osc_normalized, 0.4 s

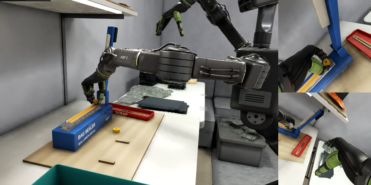R 423 69 405, 0 0 -100, 100 0 0, 96, tips 15 -12 123, 21 106 124, 4 106 125, -13 107 122, -28 104 102. L 619 359 115, 1 -3 -100, -100 3 -1, 18, tips 16 -28 125, 23 -64 126, 6 -60 125, -10 -43 56, -22 -42 51. Base. Camera 38 1050 385, 46 -85 -25, -87 -48 4

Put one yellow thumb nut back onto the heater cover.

[0.000, 0.000, 0.000, 0.000, 0.000, 0.000, -1.00, 0.000, 0.000, 0.000, 0.000, 0.000, 0.000, 0.000, 0.000, 0.000, 0.000, 0.000, 0.000, 0.000, 0.000, 0.000, -0.002, 0.000, 0.000, 0.000, 0.000, 0.000, 0.57, -0.007, 0.136, 0.036, 0.010, -0.084, 0.023, 0.003, -0.065, 0.023, 0.000, 0.000, 0.000, 0.000, 0.000, 0.000, 0.000, 0.000, 0.000]
